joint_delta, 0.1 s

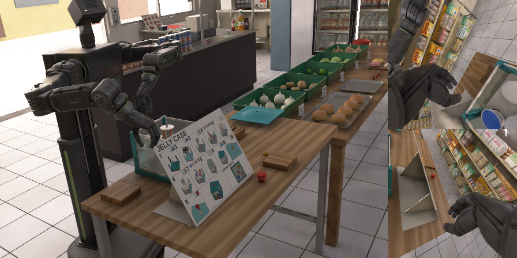R joints 84 70 -73 68 101 -67 -30, 575 -479 294, 0 0 -100, 90 43 0, 20, tips 12 23 104, 18 56 105, 4 56 106, -10 56 102, -24 57 92. L joints 94 -1 -88 85 98 -53 -37, 433 -216 295, 29 -12 -95, 41 91 2, 20, tips 13 -23 104, 18 -56 105, 3 -56 105, -10 -56 102, -23 -58 92. Torso joints 775. Base. Camera 1144 -1417 763, -37 85 -37, 93 37 -8

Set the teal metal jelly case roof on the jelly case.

R501497499500498500502500t500500500i500500500m500500500r500500500l500500500 L498503500500501500497501t500500500i500500500m500500500r500500500l501500499 B503502504
